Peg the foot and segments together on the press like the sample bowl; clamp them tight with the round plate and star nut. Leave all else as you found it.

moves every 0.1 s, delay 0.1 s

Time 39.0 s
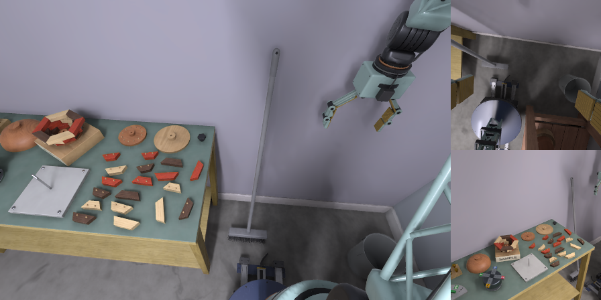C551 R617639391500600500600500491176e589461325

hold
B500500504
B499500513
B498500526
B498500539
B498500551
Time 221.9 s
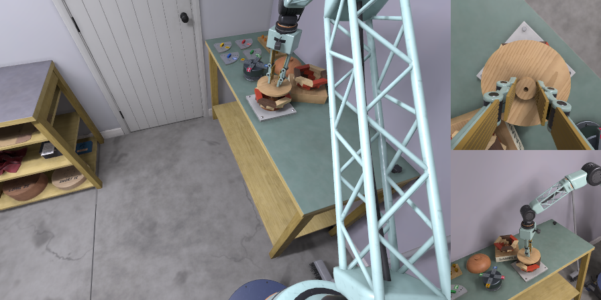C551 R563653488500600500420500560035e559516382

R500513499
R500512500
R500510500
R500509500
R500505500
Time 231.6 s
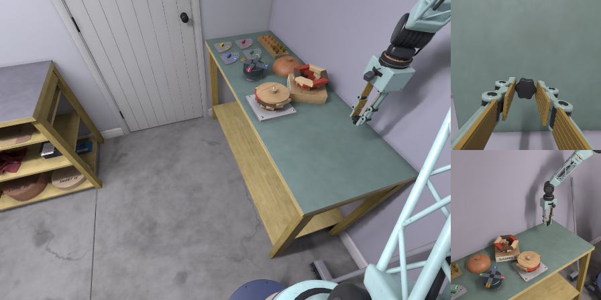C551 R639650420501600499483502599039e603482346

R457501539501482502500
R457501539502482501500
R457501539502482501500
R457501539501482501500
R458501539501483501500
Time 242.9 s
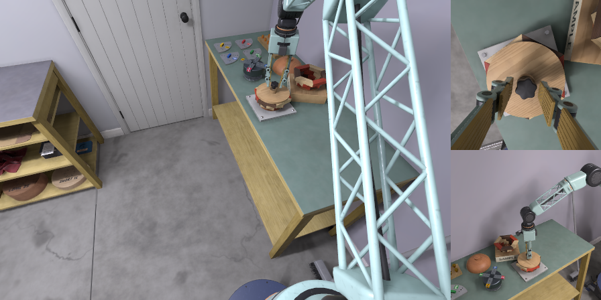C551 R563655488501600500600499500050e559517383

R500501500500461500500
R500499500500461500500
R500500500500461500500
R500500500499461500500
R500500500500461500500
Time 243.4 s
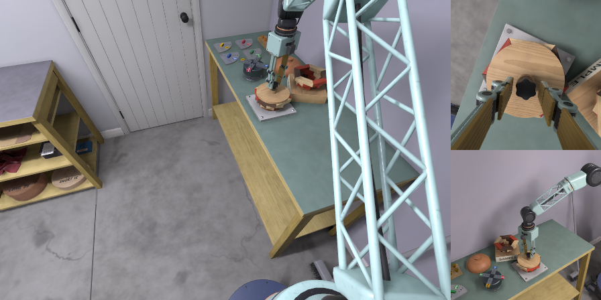C551 R563656488501600500572500569050e559518383

R500501500500461500500
R500500499500461500500
R500500500500461500500
R500500500500461500500
R500500500500460500500
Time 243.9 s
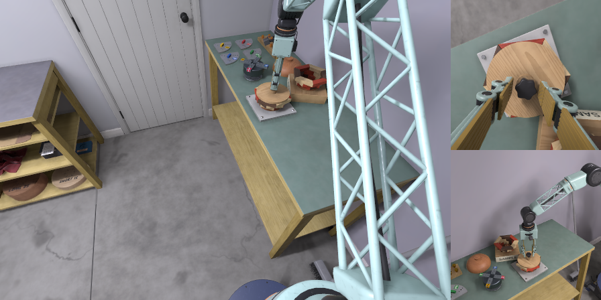C551 R563656488501600500513500599050e559517383

R500500500499460500500
R500499500499461500500
R500500500500461500500
R500500500500461501500
R500500500500461500500
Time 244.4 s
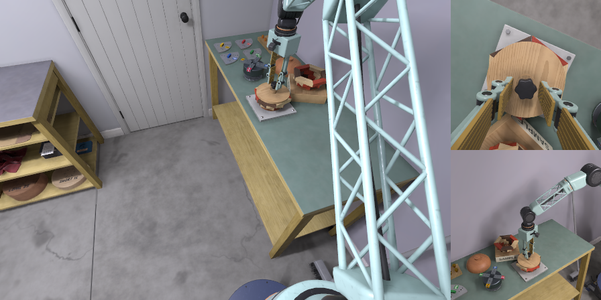C551 R563656488501600500440501580050e559517383

R500501501500462500500
R500499500500471500500
R501500500500482500460
R500500500500491500460
R500500500500497500460
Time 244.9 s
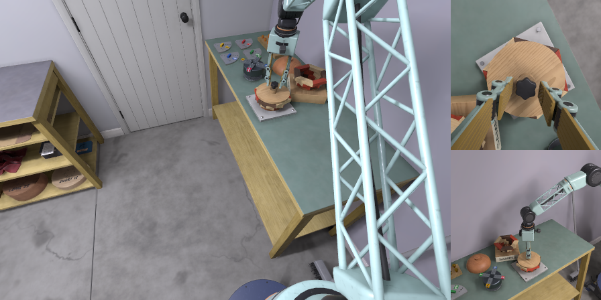C551 R563656488501600500405501532050e559517383

R500500500500500500460
R500500500500501500490
R500500500500501500490
R500500500500501500490
R500500500500506500500
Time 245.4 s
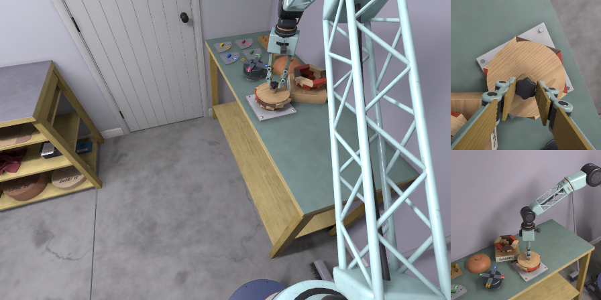C551 R563656488500600500405500530039e559517383

R500500500500512500500
R500500500500523500500
R500500500500534500500
R500500500500538500500
R500500500500539500500
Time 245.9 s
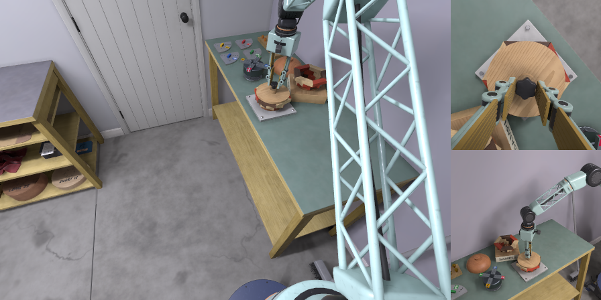C551 R563656488500600500425500567039e559518383

R500500500500539500500
R500500500500539500500
R500500500500540500500
R499500500500540500500
R499500500500539500500
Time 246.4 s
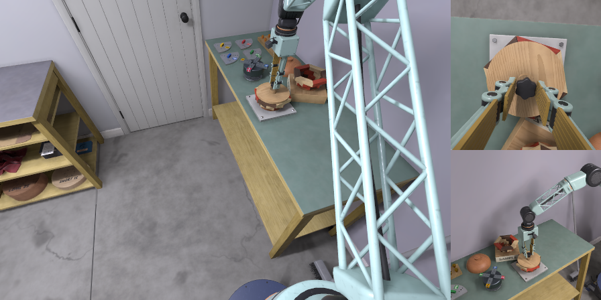C551 R563656488500600500493500600039e559518383

R500500500500539500500
R500500500500539500500
R500500500500539499500
R499500500500539499500
R499500500500540500500
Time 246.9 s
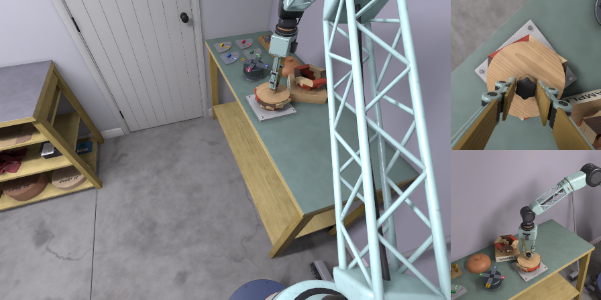C551 R563656488500600499557500582039e559518383

R500500500501539500500
R500500500501539500500
R500500500500540500500
R500500500500540499500
R500500500500539499500
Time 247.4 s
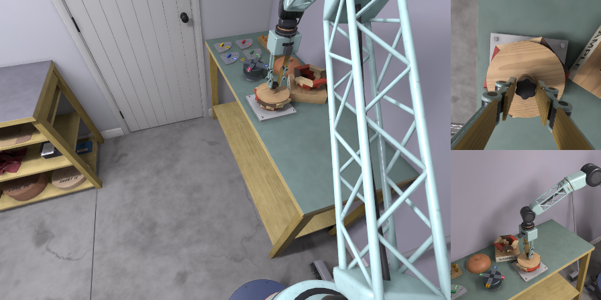C551 R563656488500600499599500511039e559518383

R499500500500539499500
R500500500500539499500
R500500500500539499500
R500500500500540499500
R500500500500540499500
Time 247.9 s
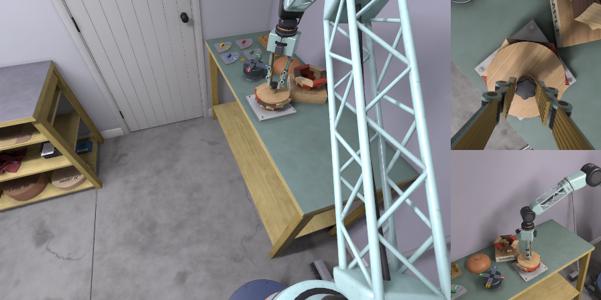C551 R563656488500600500584500446039e560517383

R500500500500539499500
R500500500500539500500
R500500500499540500500
R500500500499540500500
R500500500500539500500
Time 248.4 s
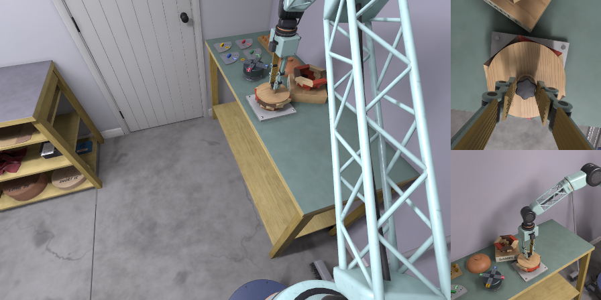C551 R563656488500600500515500401039e559517383

R500500500500539500500
R500500500500539500500
R500500500500539500500
R500500500500539500500
R500500500500539500500
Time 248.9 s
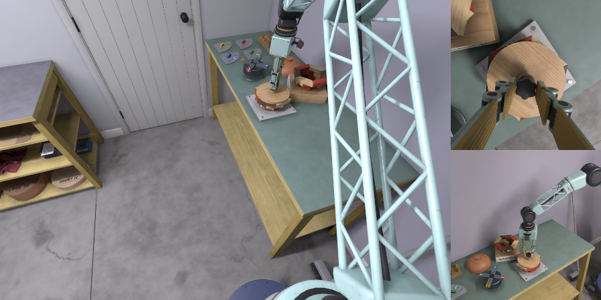C551 R563656488500600500449500414039e559517383

R500500500500539500500
R500500500500539500500
R500500500500531500500
R500500500500521500500
R500500500500511500500
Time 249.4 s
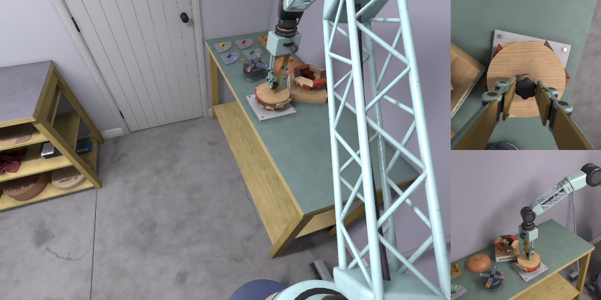C551 R563656488500600500404500472039e559518383

R500500500500504500500
hold
hold
R500500500500500500511
hold
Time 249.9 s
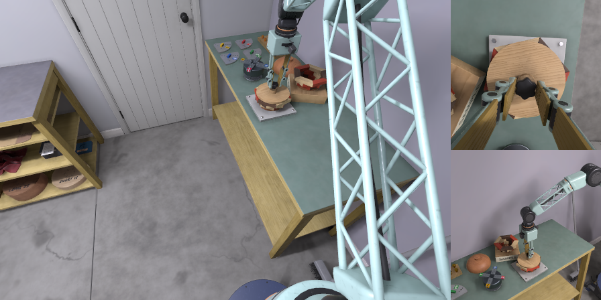C551 R563656488500600500402500478039e559518383

hold
hold
R500500500500498500500
R500500500500492500500
R500500500500484500500
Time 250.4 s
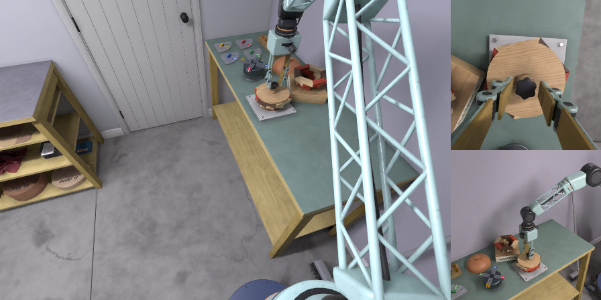C551 R563656488500600500404500473050e559518383

R500500500500473500500
R500500500500465500500
R500500500500462500500
R500500500500461500500
R500500500500461500500
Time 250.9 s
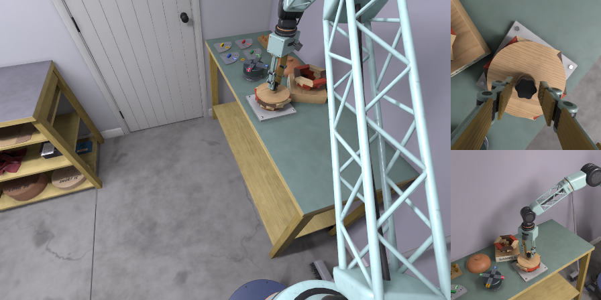C551 R563656488500600500440500420050e559517383

R500500500500461500500
R500500500499460500500
R500500500499460500500
R500500500500461500500
R500500500500461500500
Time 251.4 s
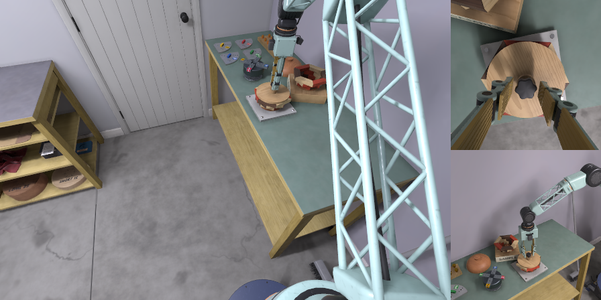C551 R563656488500600499505499400050e559518383

R500500500500461500500
R500501500500461500500
R500499499500461500500
R500499500500461500500
R500500500500461500500
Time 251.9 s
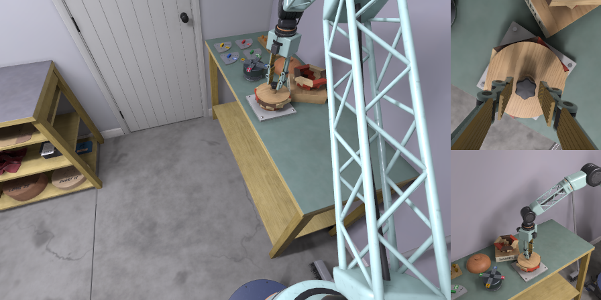C551 R563656488500600500572500431050e559517383

R500501500499461500500
R500500500499461500500
R500500500500460500500
R500500500500461500500
R500500500500461500500
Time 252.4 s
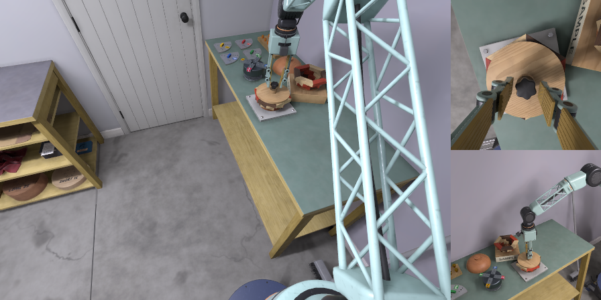C551 R563656488501600500600499501050e559518383

R500501500500461500500
R500499500500461500500
R500499500500461500500
R500501500500460500500
R500500500500461500500
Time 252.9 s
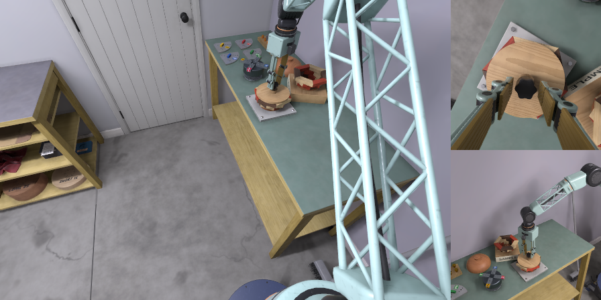C551 R563656488501600500566500575050e559517383

R500500500499461500500
R500500500499460500500
R500500500500461500500
R500500500500461500500
R500500500500460500500
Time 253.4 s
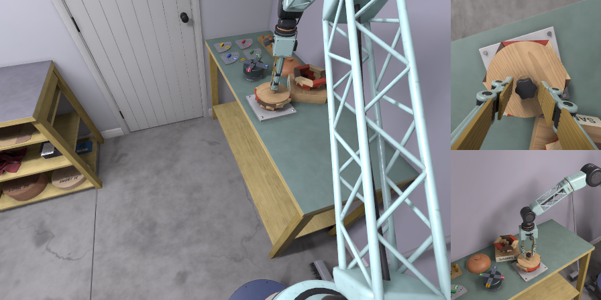C551 R563656488501600500495500600050e559518383

R500500500500461501500
R500500500500461501500
R500500500500461500500
R500500500500461500500
R500500500500461500500
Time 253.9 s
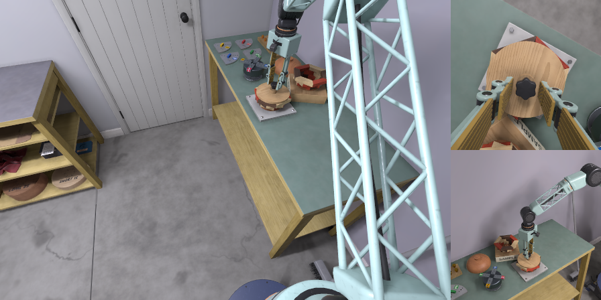C551 R563656488500600500428500569050e559518383

R500500500500463500500
R499500500500472500500
R500500500500482500460
R500500500500491500460
R500500500500498500460
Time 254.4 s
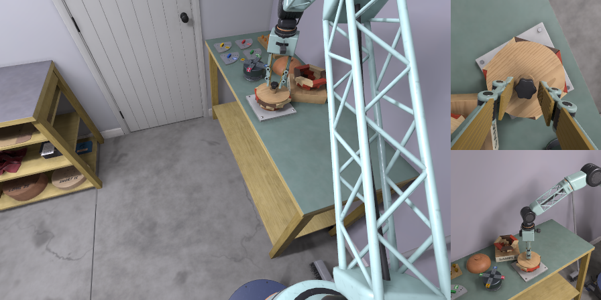C551 R563656488500600500404500529040e559518383

R500500500500500500490
R500500500500501500490
R500500500500507500490
R500500500500514500500
R500500500500525500500
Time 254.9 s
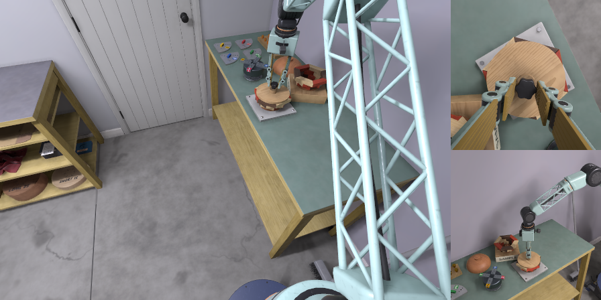C551 R563656488500600500407500536039e559518383

R500500500500534500500
R500500500500538500500
R500500500500539500500
R500500500500540500500
R500500500500540500500
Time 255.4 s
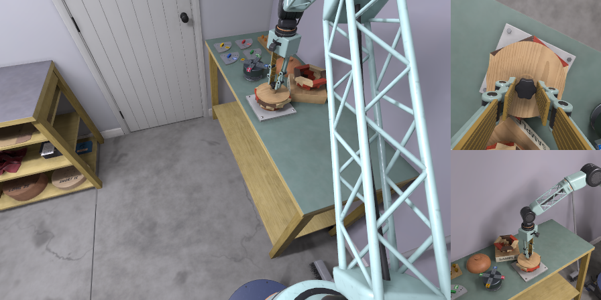C551 R563656488500600500457500590039e559518383

R500500500500539500500
R500500500500539500500
R500500500500539500500
R500500500500540500500
R500500500500539500500
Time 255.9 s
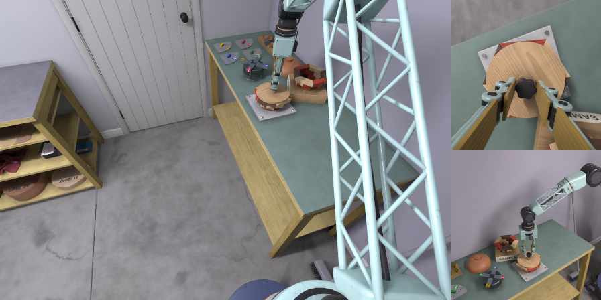C551 R563656488500600500532500595039e559518383

R500500500500539499500
R500500500500539499500
R500500500500540500500
R500500500500540500500
R500500500500539499500
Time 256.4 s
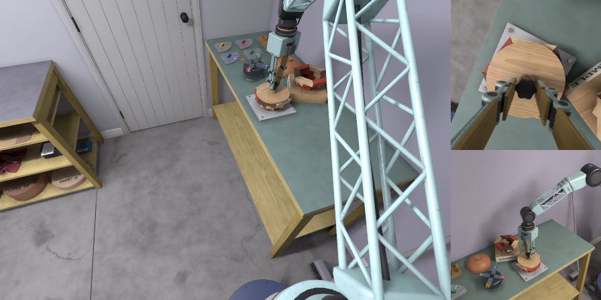C551 R563656488500600500585500553039e559518383

R500500500500539500500
R500500500501539500500
R500500500500539499500
R500500500500540499500
R500500500500540499500
